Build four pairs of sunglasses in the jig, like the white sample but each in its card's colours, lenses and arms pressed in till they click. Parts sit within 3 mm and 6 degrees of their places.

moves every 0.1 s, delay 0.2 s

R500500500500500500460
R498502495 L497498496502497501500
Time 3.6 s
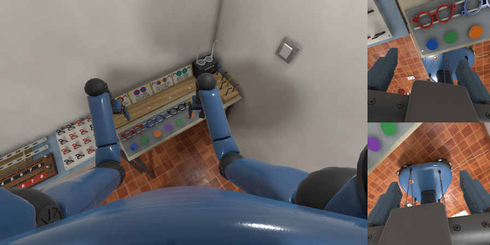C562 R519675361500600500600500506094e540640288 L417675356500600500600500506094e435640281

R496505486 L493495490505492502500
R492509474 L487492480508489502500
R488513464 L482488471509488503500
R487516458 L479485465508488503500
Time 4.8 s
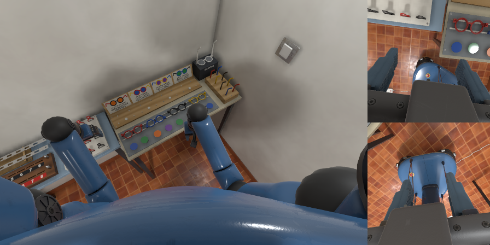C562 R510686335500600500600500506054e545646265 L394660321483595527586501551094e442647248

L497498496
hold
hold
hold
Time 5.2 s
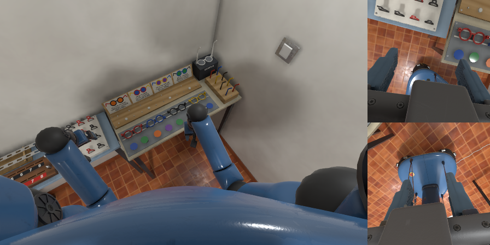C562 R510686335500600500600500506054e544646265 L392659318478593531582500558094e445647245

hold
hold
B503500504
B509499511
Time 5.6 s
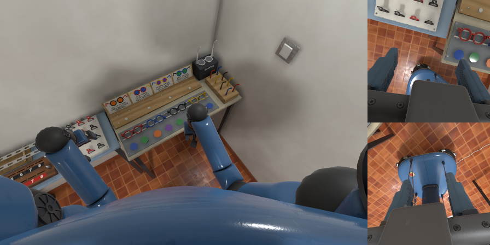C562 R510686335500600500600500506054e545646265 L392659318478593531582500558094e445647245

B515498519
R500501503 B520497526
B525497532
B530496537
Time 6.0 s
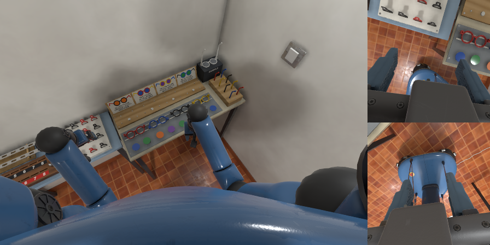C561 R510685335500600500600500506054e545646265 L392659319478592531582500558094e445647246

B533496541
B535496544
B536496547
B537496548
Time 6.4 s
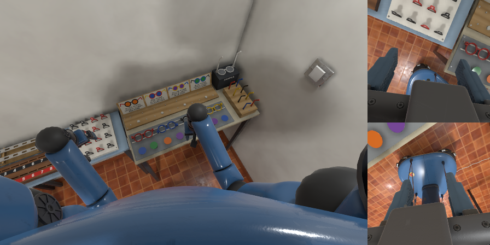C562 R510686335500600500600500506054e545646262 L392659318478593531582500558094e444647244

B538496548
B537496547
B535496545
B532497541
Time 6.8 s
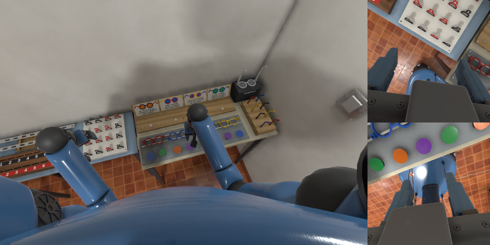C562 R510686335500600500600500506054e544646265 L392659318478593531582500558094e444647245

B529497537
B524497531
B519497525
B514498518
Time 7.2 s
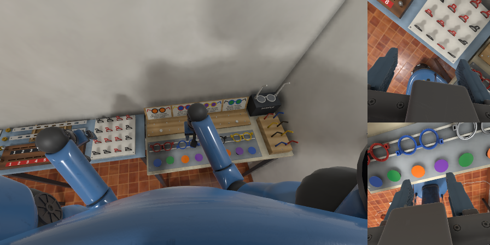C562 R510686335500600500600500506054e545646263 L392659318478593531582500558094e445647243

B509499511
hold
hold
hold
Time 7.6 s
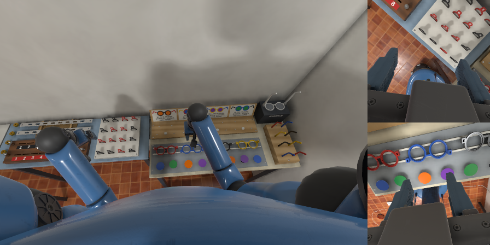C562 R510686335500600500600500506054e544646264 L392659318478593531582500558094e445647244

hold
hold
hold
hold
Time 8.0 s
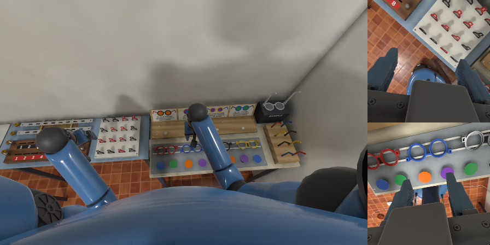C561 R510686335500600500600500506054e545646266 L392659318478593531582500558094e445647245

hold
hold
hold
R500501499 L500501499
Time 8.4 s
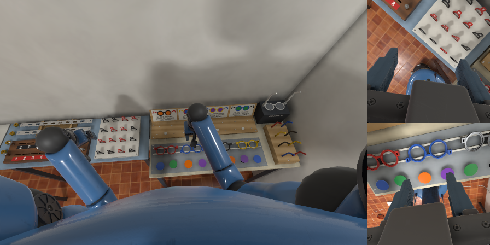C562 R510686335500600500600500506054e545646265 L392659318478593531582500558094e445647244

R500507500e500507500 L500507500e500507500
R500514500e500515500 L500514500e500515501
R500519501e500520500 L500519500e500520500
R500523501e500520500 L500523501e501520499
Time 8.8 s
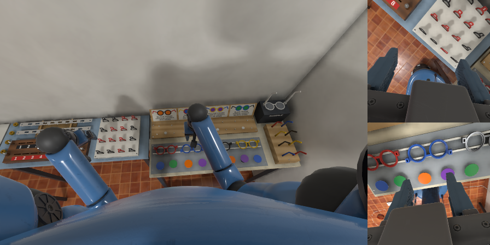C562 R510686335500600500600500506054e545645265 L392660318478593531582500558094e445646245

R500525500e501520499 L500525500e502520498
R500522499e500520499 L500522499e501520499
R500520499e500520500 L500520499e500520500
R500519500e500520500 L501519500e500520500
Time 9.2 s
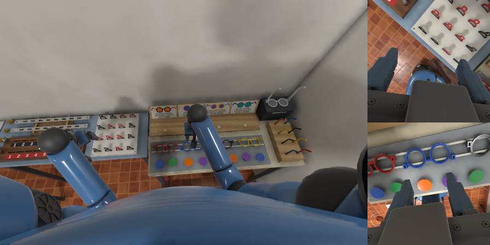C562 R510688335500600500600500506054e545645265 L392661318478593531582500558094e445646244

R500520500e500520500 L501519500e500520500
R500520500e500520500 L500520500e500520500
R500519500e500520500 L500519500e500520501
R500519500e500520500 L500519500e500520500
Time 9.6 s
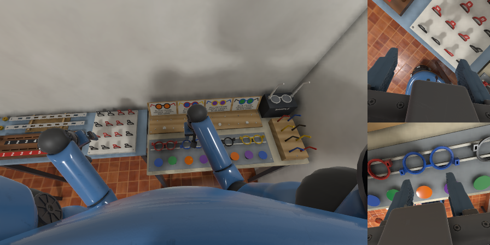C562 R510688335500600500600500506054e545645265 L392661318478593531582500558094e445646244

R500519500e500520500 L500519500e500520500
R500519499e500520500 L500520500e500520500
R500519499e500520500 L500519500e500520501
R500516500e500520501 L500516500e498520502
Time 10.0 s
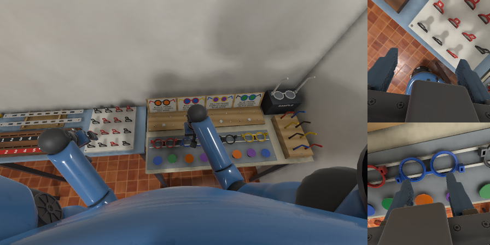C562 R510687335500600500600500506054e545645265 L392661318478593531582500558094e445646244

R500510500e499517501 L500510500e498517503
hold
hold
R500500500
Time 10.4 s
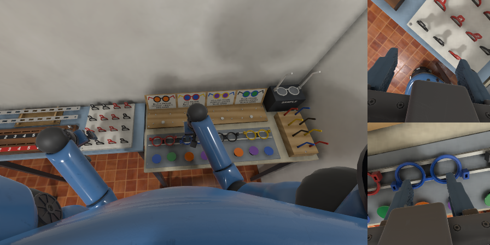C562 R510686335500600500600500506054e545646265 L392659318478593531582500558094e445646245

hold
hold
R500513502
R499523503
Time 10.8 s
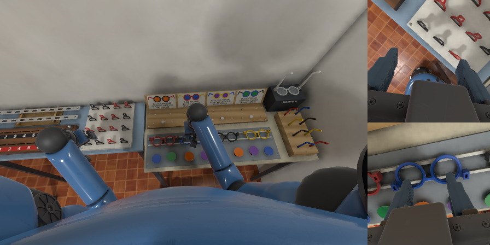C562 R510686335500600500600500506054e544646265 L392659318478593531582500558094e445647245

R500519501
R500510500
hold
hold
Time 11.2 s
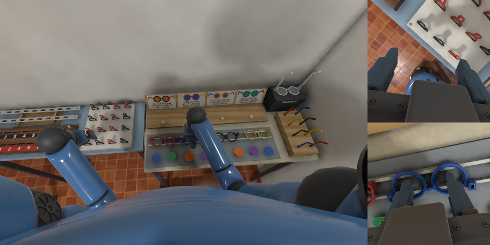C562 R510693336500600500600500506054e545646265 L392659318478593531582500558094e445647245

R500501500500499500473
hold
hold
hold
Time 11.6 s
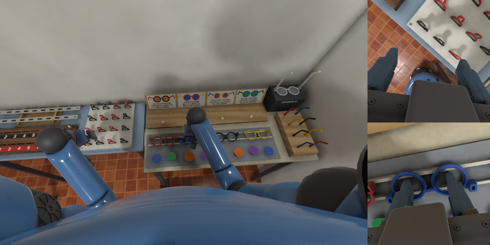C562 R510693336500600500600500506054e545646265 L392659318478593531582500558094e445647245

hold
hold
hold
hold
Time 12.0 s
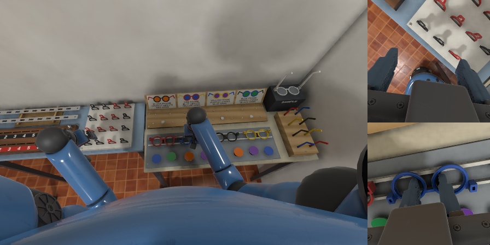C562 R510693336500600500600500506031e545646265 L392659318478593531582500558094e445647245

R501495500500500500495
R502484501
R509479504
R519483509
R530490515
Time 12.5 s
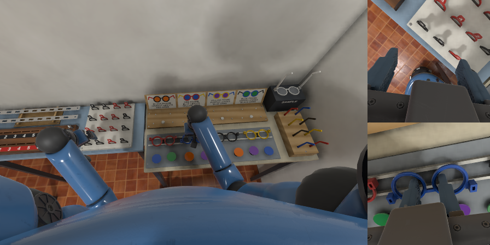C562 R511689336500600500600500507031e545646265 L392659318478593531582500558094e445647245

R540496520
R545500522
R546501522 L500500500
R547500522
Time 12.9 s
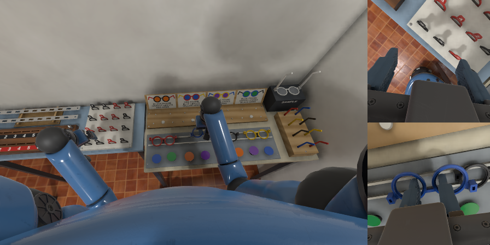C562 R526685343499600500600501506031e546646268 L392659318478593531582500558094e445647245

R547499522
R547499522
R547500523
R547500523
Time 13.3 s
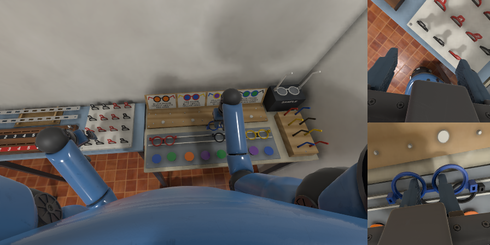C562 R546685353499600500600501506031e549645274 L392659318478593531582500558094e445647245

R547500523
R547500523
R547499522
R545499521
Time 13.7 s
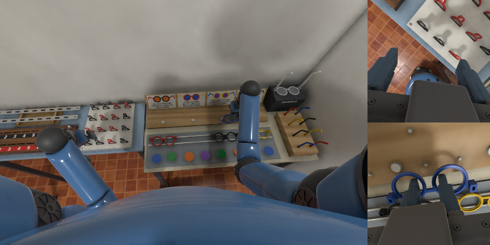C562 R570685364500600499600501506031e556641287 L392659318478593531582500558094e445647245

R543500521
R535503517
R522506511
R511506505
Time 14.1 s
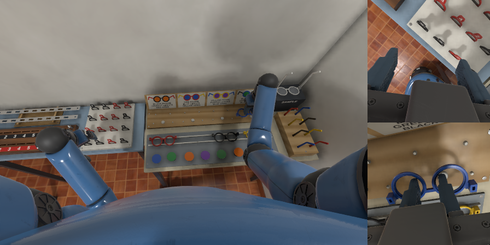C562 R587686372500600499600500506031e562636295 L392659318478593531582500558094e445647245

R504503501
hold
hold
hold
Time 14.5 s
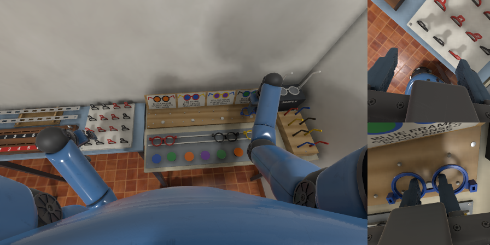C562 R592688374500600500600500506031e566634298 L392659318478593531582500558094e445647245

R498507501
R498513502
R499511501
R499507500
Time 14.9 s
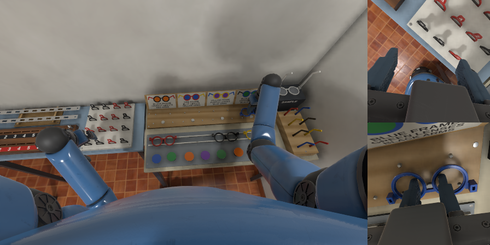C562 R591690374500600500600500506031e565634298 L392659318478593531582500558094e445647245

R499506500
R500505500500500500514
hold
hold
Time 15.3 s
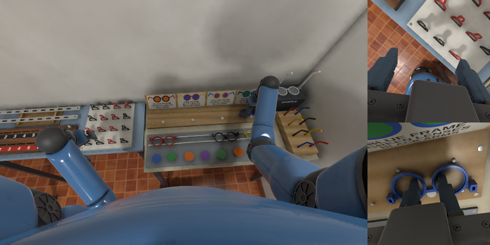C562 R591693375500600500600500506031e565634299 L392659318478593531582500558094e445647245

hold
hold
hold
hold
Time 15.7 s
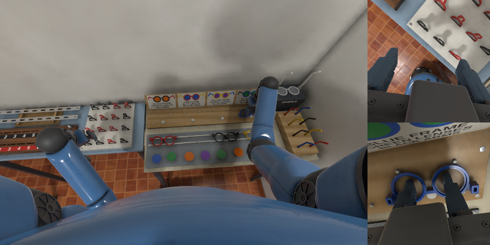C562 R591694374500600499600500506045e565634299 L392659318478593531582500558094e445647245

hold
hold
hold
R500489499
R500478495501500500509
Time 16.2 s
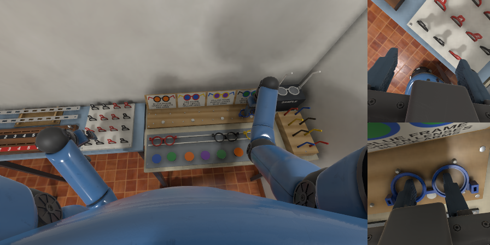C562 R591694374500600500600500506045e565634299 L392659318478593531582500558094e445647245

R501479485
R502486474
R503493461
R504498452
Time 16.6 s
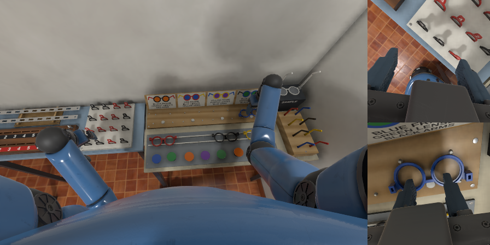C562 R591687371500600501600500506045e565635295 L392659318478593531582500558094e445647245

R504501451
R503502455
R502505467
R502508481
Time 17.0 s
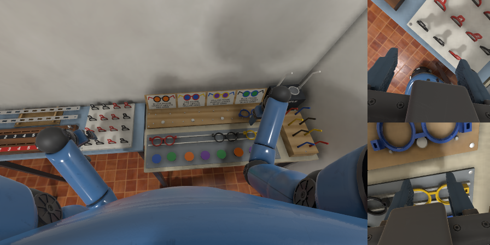C562 R592685352500600501600500506054e561642280 L392659318478593531582500558094e444647245

R501506492
R500503498
hold
hold
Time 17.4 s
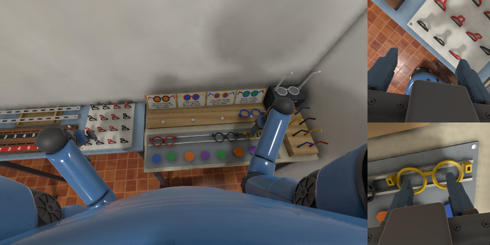C562 R593688342500600501600500506054e559645271 L392659318478593531582500558094e445647245

R500507499
R500515498
R501513498
R501508499
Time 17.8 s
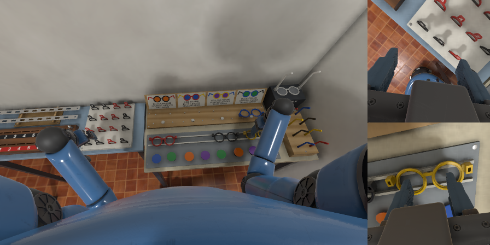C562 R593689342500600501600500507054e559645271 L392659318478593531582500558094e445647245

hold
hold
R499500500499500500473
hold
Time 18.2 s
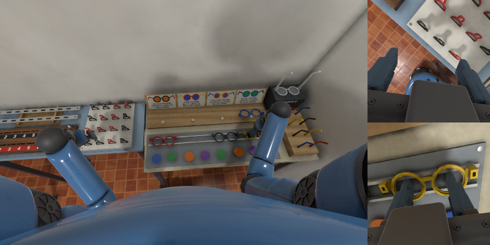C562 R593693342500600501600500506054e558645270 L392659318478593531582500558094e445647245

hold
R500500500500500500500
hold
hold
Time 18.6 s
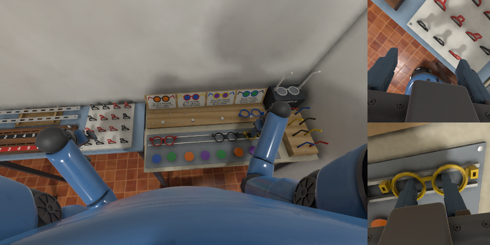C562 R593693342500600500600500506034e558645271 L392659318478593531582500558094e444647245

R500498500
R498489501500500500495
R496479503
R488477508
R479486513
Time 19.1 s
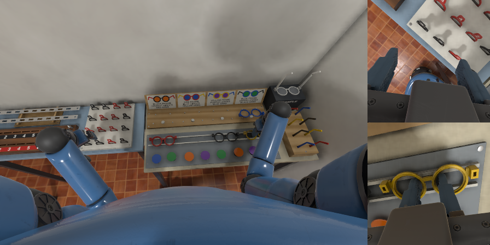C562 R593692342500600500600500506031e558645270 L392659318478593531582500558094e444647244

R470493520
R463498526
R460500528
R460500528
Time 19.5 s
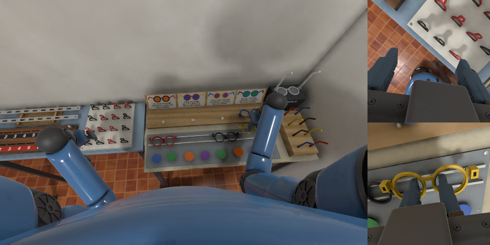C562 R584685348500600500600500506031e558644275 L392659318478593531582500558094e445647245

R459500528
R460500528
R462500526
R466501523
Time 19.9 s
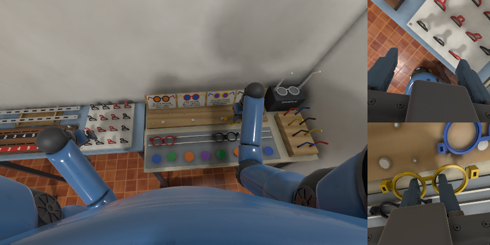C562 R566685360501600500600499506031e554642283 L392659318478593531582500558094e445647245

R476504517
R486507510
R494505504
hold
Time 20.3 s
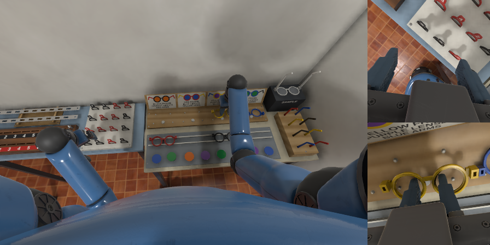C562 R552686370500600500600500506031e551639291 L392659318478593531582500558094e445647245

hold
hold
R500500500
R500504500
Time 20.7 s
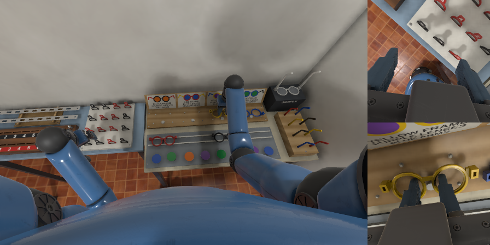C562 R551688372500600500600500506031e550638292 L392659318478593531582500558094e445647245

R500510499
R500512499
R500509500
R500506500
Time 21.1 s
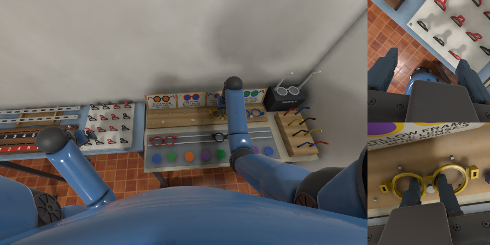C562 R551691371500600500600500506031e550639292 L392659318478593531582500558094e445647245

R500505500
R500504500500500500514
hold
hold
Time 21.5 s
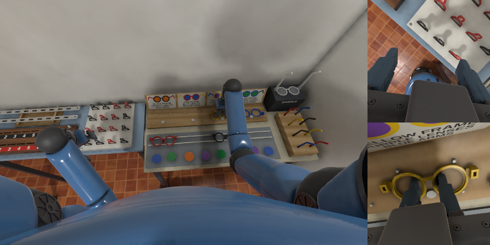C562 R551694372500600500600500506031e550639292 L392659318478593531582500558094e445647245

hold
hold
hold
hold
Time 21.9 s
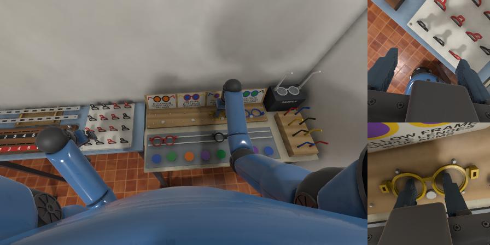C562 R551694372500600500600500506045e550639292 L392659318478593531582500558094e445647245

hold
R500488498500501500500
R500477495500501500509
R501479484500501500500
R501487472
R501494459500501500500
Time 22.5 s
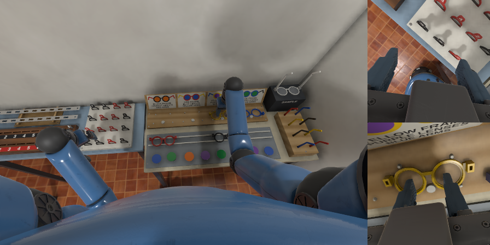C562 R551689371500600500600500506045e550639291 L392659318478593531582500558094e445647245

R502498451500502500500
R503500449499502500500
R502501453
R501506466499501500500
